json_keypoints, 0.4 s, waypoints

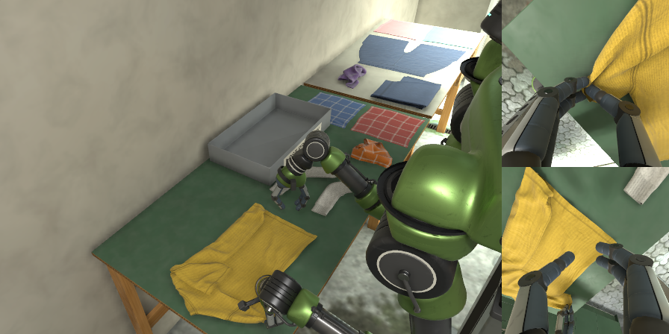R 496 -109 134, 0 0 -100, -75 -67 0, 31, tips 0 -25 146, 12 23 147, -12 23 147. L 364 200 25, -1 0 -100, 82 -57 -1, 0, tips 0 9 144, 12 -3 146, -12 -3 146. Base. Camera 39 663 1004, 48 -61 -62, -80 -59 -4
{"right": {"points": [495.8, -108.5, 254.4, 514.9, -92.0, 134.4, 477.0, -125.8, 134.4], "thumb": [0.0, -24.8, 145.7], "index": [11.5, 23.4, 146.7], "middle": [-11.5, 23.1, 147.1]}, "left": {"points": [365.1, 200.5, 145.1, 372.6, 194.8, 25.0, 356.1, 206.2, 25.1], "thumb": [0.0, 8.5, 144.3], "index": [11.5, -2.8, 146.3], "middle": [-11.5, -3.5, 146.0]}, "base": [0.0, 0.0, 0.000]}

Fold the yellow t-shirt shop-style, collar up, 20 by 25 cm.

{"right": {"points": [454.2, -114.7, 208.7, 469.4, -105.4, 88.7, 438.9, -124.5, 88.7], "thumb": [0.0, -14.4, 142.8], "index": [11.5, 15.2, 144.9], "middle": [-11.5, 13.7, 144.4]}, "left": {"points": [364.8, 200.6, 145.2, 372.3, 194.8, 25.1, 355.9, 206.2, 25.2], "thumb": [0.0, -18.8, 127.4], "index": [11.5, 19.7, 133.8], "middle": [-11.5, 17.6, 133.7]}}
